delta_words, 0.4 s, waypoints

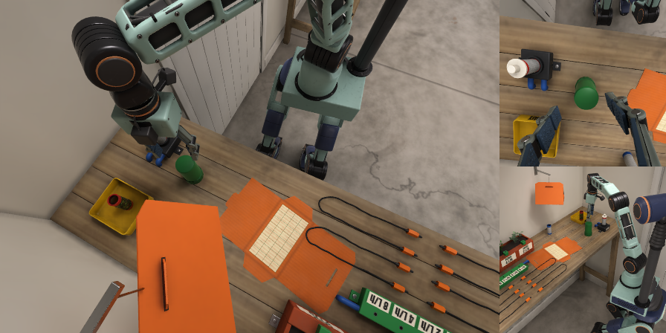R -192 507 226, -1 100 -4, 100 1 -8, 80. Base. Camera 668, -3 94 34, 100 3 0

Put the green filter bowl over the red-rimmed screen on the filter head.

R right 6 down 1 near 9 tipaway 2 ccw 5 B500500500
